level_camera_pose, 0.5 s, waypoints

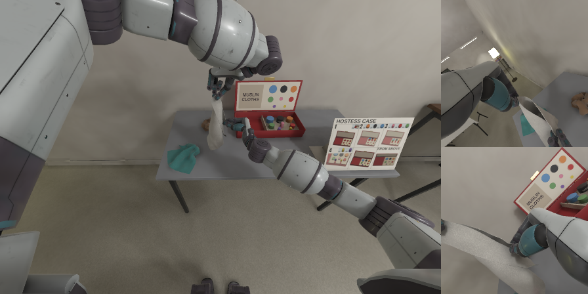R 34 496 627, -85 16 50, 50 -2 87, 0, tips 21 49 154, 25 66 155, 9 56 78. L -22 324 597, -33 94 10, 90 34 -26, 0, tips 19 -48 153, 25 -62 154, 9 -56 79. Base. Head 0 48. Camera 732, 0 74 67, 100 0 0
R509624407415516550550498587000t500500500i500500500m500500500 L494581399467594510590534474000t500500500i500500500m500500500 B500500500 E500500

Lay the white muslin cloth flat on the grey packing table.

R511623407409519536535492593000t504528488i505474488m500499500 L492582400470593519584536459000t505474490i505525488
